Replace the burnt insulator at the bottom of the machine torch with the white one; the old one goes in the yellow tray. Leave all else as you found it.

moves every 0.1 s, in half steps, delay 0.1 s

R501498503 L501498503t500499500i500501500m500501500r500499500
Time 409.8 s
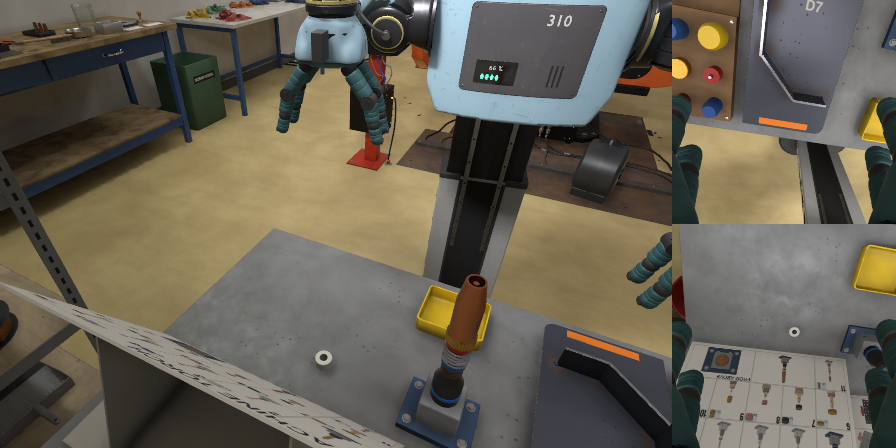C536 R499552374500600500595500470112t519434631i519566631m481566631r481434631e474488446 L596573314500600500405500530112t519566631i519434631m481434631r481566631e662533350

R495498507 L501488503t500488500i500512500m500512500r500488500
R484498513 L499470502500496500500
R464500524 L492448497500494500500t500489500i500511500m500511500r500489500
R445500537 L480426491500488500500t500489500i500511500m500511500r500489500e467456492
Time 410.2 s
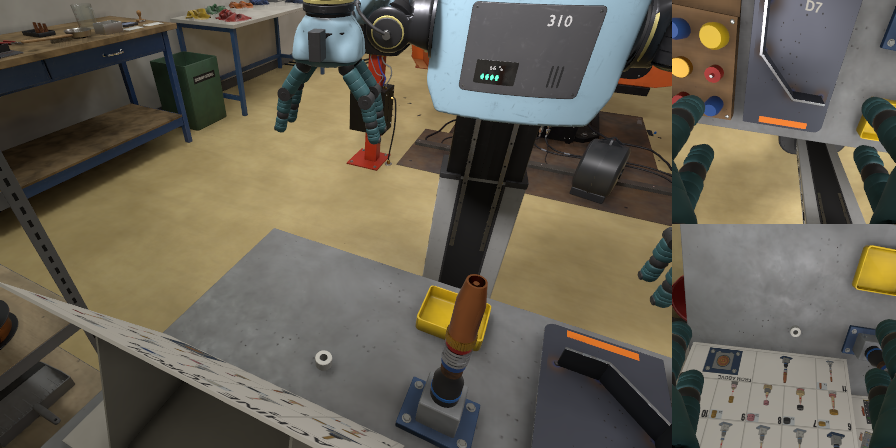C536 R498552375500600500595500470112t519434631i519566631m481566631r481434631e474489447 L596571313500600500404500529095t519555631i519444631m481444631r481556631e661533350

R426500546 L456422479500484500500t500489500i500511500m500511500r500489500e439444487
R414500554 L429430463500480500500t500489500i500511500m500511500r500489500
R408500555 L411452453500480500500t500489500i500511500m500511500r500489500
R411500555 L404474448497480501500t500489500i500511500m500511500r500489500
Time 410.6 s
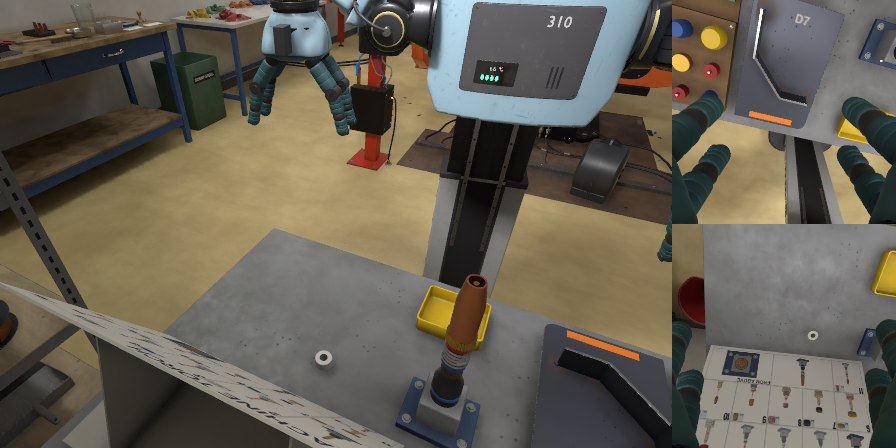C536 R486552382501600500595499470112t519434631i519566631m481566631r481434631e469496456 L588559309500600501402500521071t519543631i519455631m481455631r481545631e653526348

R425500548 L414488452497484501500t500489500i500511500m500511500r500489500
R444500539 L430496461497488501500t500494500i500511500m500511500r500489500
R467500526 L454500475t500495500i500505500m500505500r500495500
R484498516 L477500487t500496500i500505500m500505500r500495500
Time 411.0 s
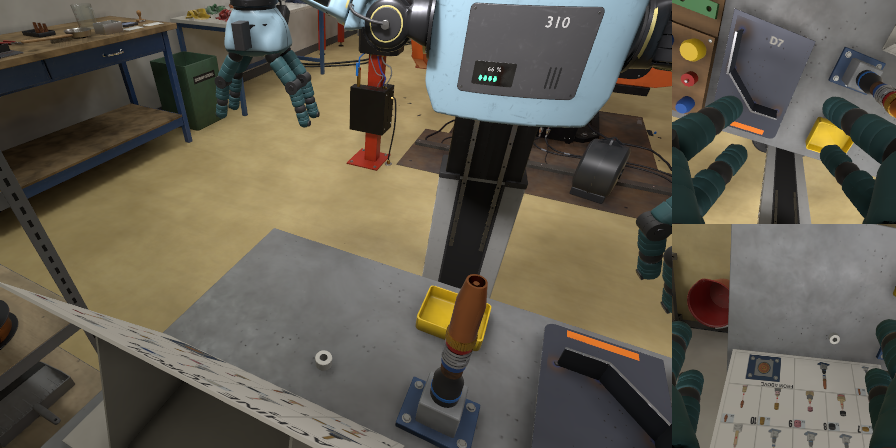C536 R474552389501600499595499470112t519434631i519566631m481566631r481434631e465507464 L574557302500600501401500512048t519532631i519468632m481468632r481532632e634521348

Lt500493498i500508498m500508498r500492498
Lt500483495i500525492m500525492r500475492
Lt500501500i500501500m500501500r500499500
Lt500505501
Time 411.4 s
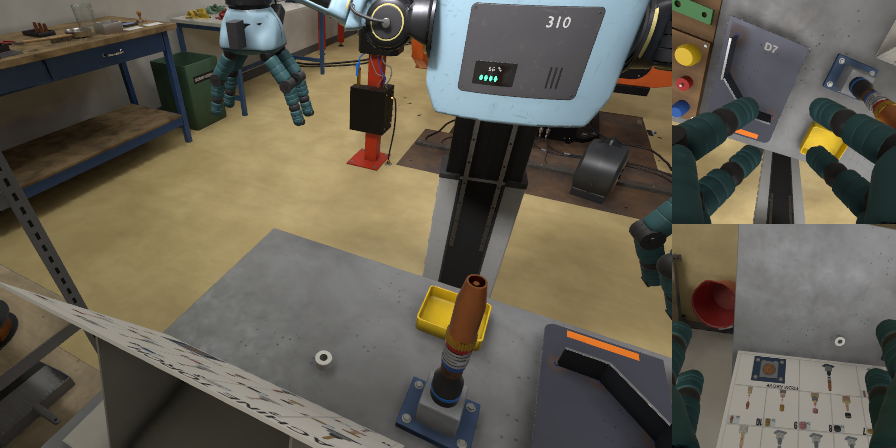C536 R473552390500600500595500470112t519434631i519566631m481566631r481434631e464509466 L572557301500600500401500511020t519519629i519483628m481483628r481517628e630521348

hold
Lt500503501
R504498505e497504498
Re497504498 L505498503
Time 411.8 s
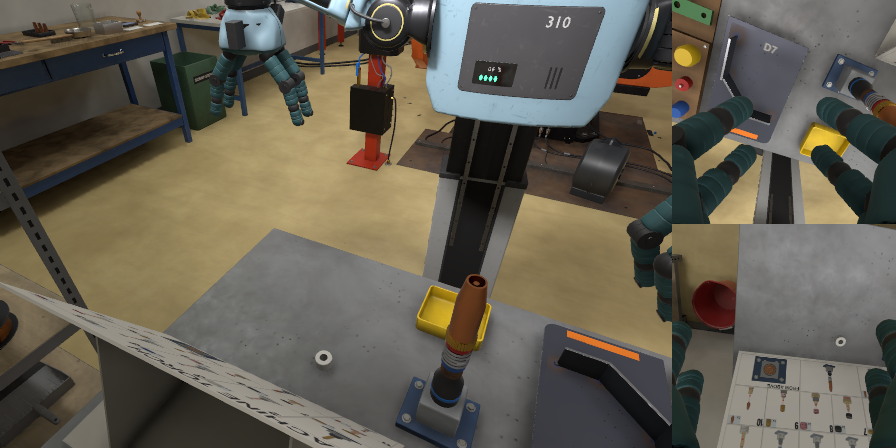C536 R472552390500600500595500470112t519434631i519566631m481566631r481434631e464509466 L572557301500600500401500511039t519528631i519473631m481473631r481528631e629521348

hold
hold
R503498502
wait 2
B499499498
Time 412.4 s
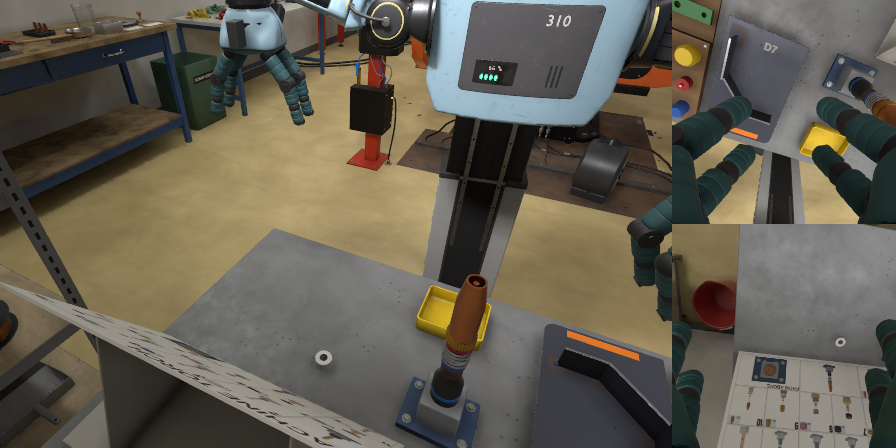C536 R473552390500600500595500470112t519434631i519566631m481566631r481434631e464510466 L572557301500600500401500511039t519528631i519472631m481472631r481528631e630521348

B496494487
B490485470
B485477454
B482474446
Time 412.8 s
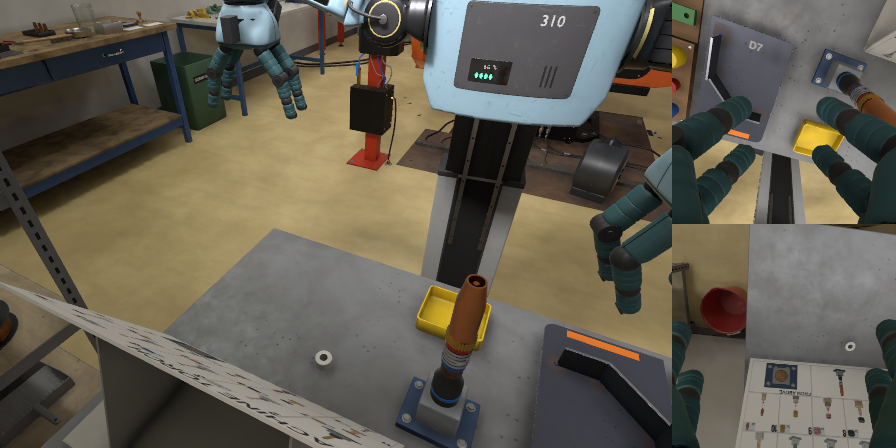C536 R466552403500600501593501463112t519434631i519566631m481566631r481434631e461510480 L558558306499600501402499519039t519528631i519472631m481472631r481528631e618521350

B483475448
B487480460
B493490479
hold
